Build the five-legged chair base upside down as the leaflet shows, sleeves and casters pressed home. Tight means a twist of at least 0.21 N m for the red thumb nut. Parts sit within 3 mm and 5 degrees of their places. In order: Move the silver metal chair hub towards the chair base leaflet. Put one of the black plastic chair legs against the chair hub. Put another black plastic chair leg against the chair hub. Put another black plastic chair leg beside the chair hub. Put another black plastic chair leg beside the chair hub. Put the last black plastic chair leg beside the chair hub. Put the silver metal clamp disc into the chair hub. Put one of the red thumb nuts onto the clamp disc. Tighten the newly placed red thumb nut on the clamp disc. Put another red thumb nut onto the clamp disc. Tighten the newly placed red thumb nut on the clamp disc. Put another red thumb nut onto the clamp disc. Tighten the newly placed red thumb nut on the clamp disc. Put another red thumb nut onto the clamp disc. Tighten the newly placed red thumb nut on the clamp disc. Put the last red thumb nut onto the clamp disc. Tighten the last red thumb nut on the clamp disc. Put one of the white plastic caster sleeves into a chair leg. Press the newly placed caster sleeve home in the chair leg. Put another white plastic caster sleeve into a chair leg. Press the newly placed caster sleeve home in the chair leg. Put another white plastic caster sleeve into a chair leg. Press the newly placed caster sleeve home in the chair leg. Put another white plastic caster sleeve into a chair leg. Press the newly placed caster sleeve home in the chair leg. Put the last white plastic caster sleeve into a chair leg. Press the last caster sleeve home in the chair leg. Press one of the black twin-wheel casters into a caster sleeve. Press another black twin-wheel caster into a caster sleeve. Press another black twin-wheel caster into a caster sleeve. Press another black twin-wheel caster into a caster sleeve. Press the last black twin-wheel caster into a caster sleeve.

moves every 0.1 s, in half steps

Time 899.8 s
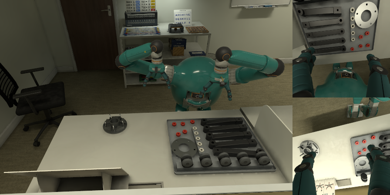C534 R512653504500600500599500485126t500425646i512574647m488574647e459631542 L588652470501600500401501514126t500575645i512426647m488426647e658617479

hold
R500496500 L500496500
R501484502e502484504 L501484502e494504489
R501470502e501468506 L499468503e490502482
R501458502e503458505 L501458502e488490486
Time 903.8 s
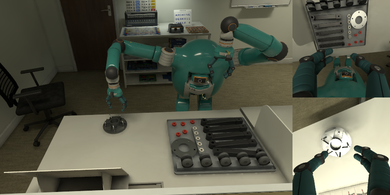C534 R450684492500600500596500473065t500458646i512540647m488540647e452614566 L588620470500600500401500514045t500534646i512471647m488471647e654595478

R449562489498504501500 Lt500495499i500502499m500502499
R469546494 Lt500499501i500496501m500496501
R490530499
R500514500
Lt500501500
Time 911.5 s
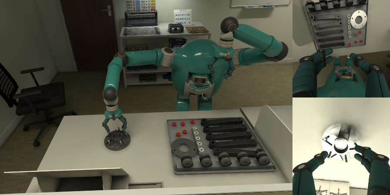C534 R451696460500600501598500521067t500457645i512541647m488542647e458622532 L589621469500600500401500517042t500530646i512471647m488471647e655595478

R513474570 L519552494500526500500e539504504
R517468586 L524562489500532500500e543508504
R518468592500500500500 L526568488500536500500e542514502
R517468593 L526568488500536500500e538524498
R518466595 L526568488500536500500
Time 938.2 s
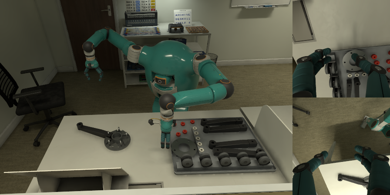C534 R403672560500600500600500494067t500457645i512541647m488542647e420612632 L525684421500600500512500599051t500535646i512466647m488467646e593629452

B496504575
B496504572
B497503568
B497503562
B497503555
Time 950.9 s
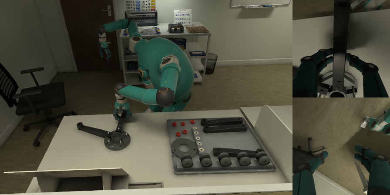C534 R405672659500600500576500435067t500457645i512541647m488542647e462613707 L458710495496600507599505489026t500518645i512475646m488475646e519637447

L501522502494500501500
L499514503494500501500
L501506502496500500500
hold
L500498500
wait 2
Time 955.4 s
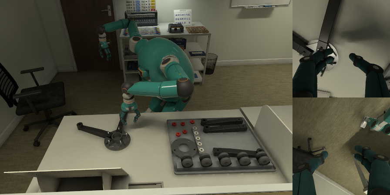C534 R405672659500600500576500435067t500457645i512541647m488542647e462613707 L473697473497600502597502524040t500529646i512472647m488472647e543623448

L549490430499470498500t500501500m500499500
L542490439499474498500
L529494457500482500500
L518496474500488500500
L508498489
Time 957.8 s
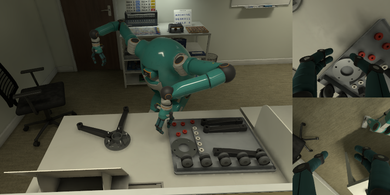C534 R397672627500600500591500458067t500457645i512541647m488542647e439613689 L526695456497600501574502567041t500530646i512472647m488471647e598616470

B487501571
B488500566
B490500558
B491501548
B493501536
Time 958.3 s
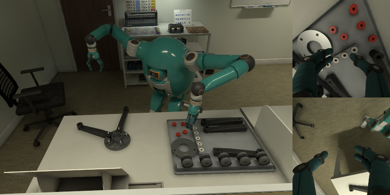C534 R397672600500600500598500480067t500457645i512541647m488542647e423613669 L563695463497600500556502583042t500530646i512472647m488471647e630616494

B496500523
B499500509
hold
hold
hold
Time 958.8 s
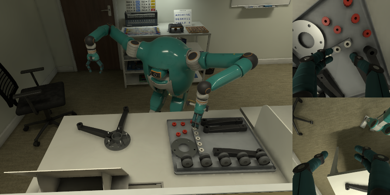C534 R398672594500600500599500485067t500457645i512541647m488542647e421613665 L569695465497600500552501585042t500530646i512472647m488471647e635616498

hold
L500500500
hold
hold
L525502505500492500500
L552504508500482500500
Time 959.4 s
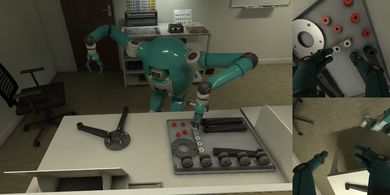C534 R398672594500600500599500485067t500457645i512541647m488542647e421613665 L571695466498600500550501586042t500530646i512472647m488471647e636615500

L576506514502474499500
L591508517502468499500
L597508515499466498500
L600508516501464497500
L602508515502464499500
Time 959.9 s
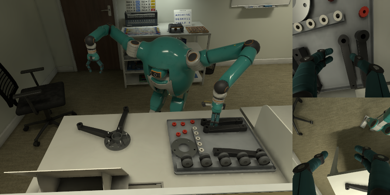C534 R398672594500600500599500485067t500457645i512541647m488542647e421613665 L595697470499600500523500597042t500530646i512472647m488471647e642604517

L600508516502466499500e511470558
L586512515499472498500e508482544
L568516511499476498500
L540518506501486497500
L514518501
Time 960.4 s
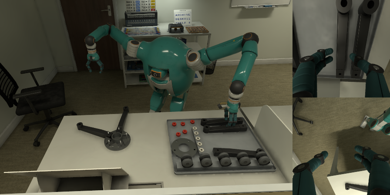C534 R398672595500600500599500485067t500457645i512541647m488542647e421613665 L616701473500600500498500600042t500530646i512472647m488471647e644598527

L503514501500500500500
hold
hold
hold
hold
L497518499
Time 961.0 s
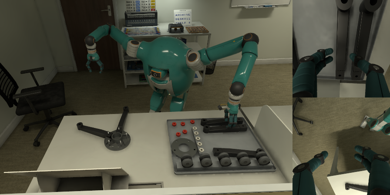C534 R398672594500600500599500485067t500457645i512541647m488542647e421613665 L616702473500600500498500600042t500530646i512472647m488471647e644599527

L497536499500498500500
L499538498
L500534500
L502526499
L500518500
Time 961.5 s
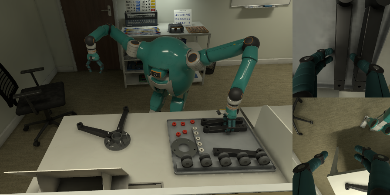C534 R398672594500600500599500485067t500457645i512541647m488542647e421613665 L616711473500600500497500600042t500530646i512472647m488471647e643602521

hold
L500502500
hold
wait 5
L502500499
hold
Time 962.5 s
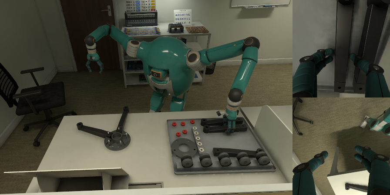C534 R398672594500600500599500485067t500457645i512541647m488542647e421613665 L616712473500600500497500600042t500530646i512472647m488471647e643602520

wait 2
Lt500494500i500506500m500506500
hold
Lt500494500i500506500m500506500
Lt500494500i500506500m500506500
Lt500499500i500506500m500506500
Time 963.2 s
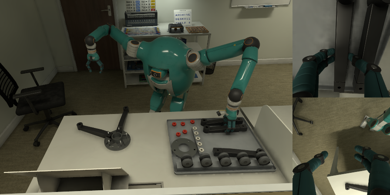C534 R398672594500600500599500485067t500457645i512541647m488542647e421613665 L616712473500600500497500600029t500524646i512478647m488478647e643602520

Lt500498499i500502499m500502499
Lt500487495i500509496m500509496
Lt500475489i500516493m500516493
Lt500469485i500523491m500522491
Lt500470486
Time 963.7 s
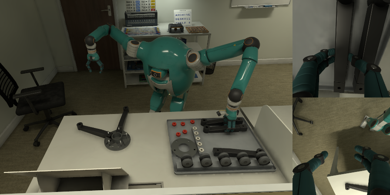C534 R398672594500600500599500485067t500457645i512541647m488542647e421613665 L616713473500600500497500600026t500522645i512479646m488479646e643602520

hold
Lt500472487
Lm500522491
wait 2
L499478503
L496456497
L484450479500492500500
L467454461500480500500
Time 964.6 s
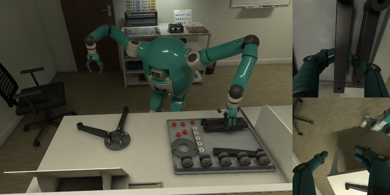C534 R398672595500600500599500485067t500457645i512541647m488542647e421613665 L615705471500600500495500600026t500522645i512479646m488479646e643600523

L453460443500472500500
L446464434498470501500
L445468437499470503500
L453472446499474503500
L467480461498480501500
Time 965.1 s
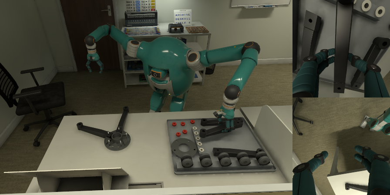C534 R398672594500600500599500485067t500457645i512541647m488542647e421613665 L601696455499600499469501595026t500522645i512479646m488479646e641607512

L480488477500488500500
L492492489
hold
L500498500498500501500
hold
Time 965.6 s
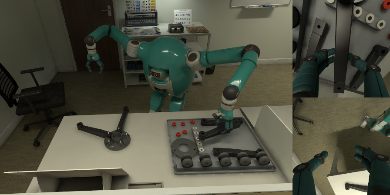C534 R398672594500600500599500485067t500457645i512541647m488542647e421613665 L599694452499600499463501593026t500522645i512479646m488479646e640609509

hold
B501500499
B505496492
B513489480
B523481466
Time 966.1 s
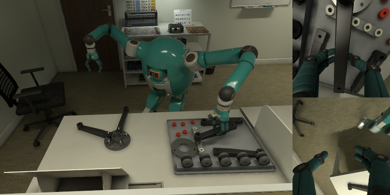C534 R394671599499600500598501481067t500457645i512541647m488542647e420613667 L589694448499600499467501594026t500522645i512479646m488479646e634609505

B531474455
B536469447
B537466443
B537466442
B536469445
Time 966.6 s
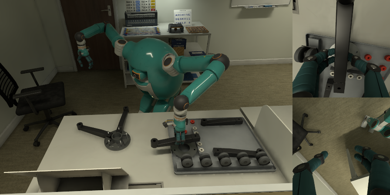C534 R371672620500600500592500461067t500457645i512541647m488542647e412613682 L530694433499600499488501599026t500522645i512479646m488479646e589609480

B531473452
B524479463
B516487476
L505498502 B507495490
hold
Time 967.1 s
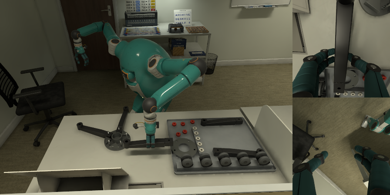C534 R361672633500600500587500452067t500457645i512541647m488542647e408613691 L501694430499600499498501600026t500522645i512479646m488479646e560609469

hold
hold
hold
hold
hold
hold
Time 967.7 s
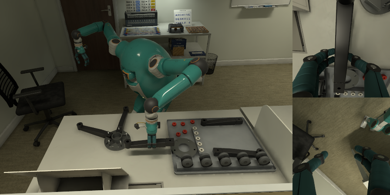C534 R362672632500600500588500452067t500457645i512541647m488542647e408613691 L502695429499600499498501600026t500522645i512479646m488479646e561609469

L473498501500492500500
L444498501500482500500
L418498499499474503500
L403496498499470503500
L395496500501468502500
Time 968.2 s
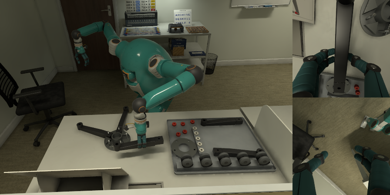C534 R362672632500600500588500452067t500457645i512541647m488542647e408613691 L486694429498600499480501598026t500522645i512479646m488479646e552617461

L394496498499466503500
L393498499499466503500
L395498500499466503500
L394496501499466503500e410534474
L394496501499466503500e403528480
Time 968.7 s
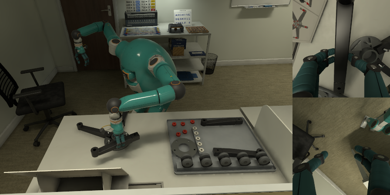C534 R362672632500600500588500452067t500457645i512541647m488542647e408613691 L456694429497600498449501586026t500522645i512479646m488479646e530630451

L394496501499466503500e402528487
L397498499499468503500e401522494
L409502500499470503500
L423506501499476503500
L454514500500486500500i500523490
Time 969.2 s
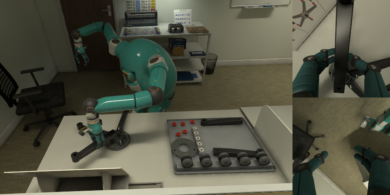C534 R362672632500600500588500452067t500457645i512541647m488542647e408613691 L430694429496600496427500568026t500522645i512479646m488479646e504636450

L484518500500494500500
L497512499
hold
hold
hold
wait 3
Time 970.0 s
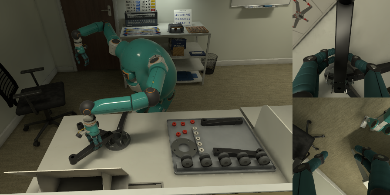C534 R362672632500600500588500452067t500457645i512541647m488542647e408613691 L428697429496600496425500566026t500522645i512479646m488479646e502638450

L503498501
hold
hold
hold
L496508500496500500500
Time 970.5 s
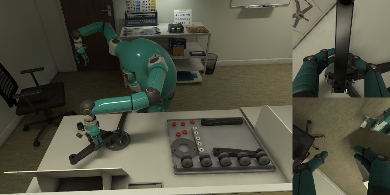C534 R362672632500600500588500452067t500457645i512541647m488542647e408613691 L428697429496600496425500566026t500522645i512479646m488479646e502638450

L491516500490500499500
L494518501
L497516499
L500522500500498500500
L500528500
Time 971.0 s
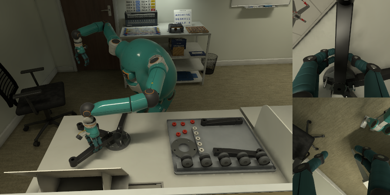C534 R362672632500600500588500452067t500457645i512541647m488542647e408613691 L427702429497600492425503566026t500522645i512480646m488479646e501640450

L500532500
L500534500
L500532500502500499500
L500528500503500496500
L499520498504500495500
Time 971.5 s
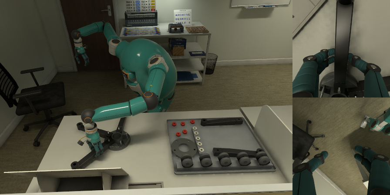C534 R362672632500600500588500452067t500457645i512541647m488542647e408613691 L427711429498600493425503566026t500522645i512480646m488479646e500644451

L499514498504500495500
hold
L500500500502500499500
hold
hold
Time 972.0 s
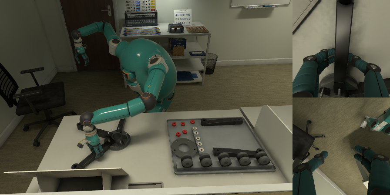C534 R362672632500600500588500452067t500457645i512541647m488542647e408613691 L427713429501600496425503566026t500522645i512480646m488479646e497645451

L498498501500502500500
L496498502500504500500
hold
hold
hold
L500498500498502501500
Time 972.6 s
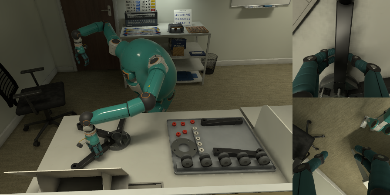C534 R362672632500600500588500452067t500457645i512541647m488542647e408613691 L426713429501600496426503567026t500522645i512480646m488479646e497645451

L499498503
L499498503500502500500
hold
hold
L500500500t500479492i500518493m500517494
Lt500493498i500506498m500506498
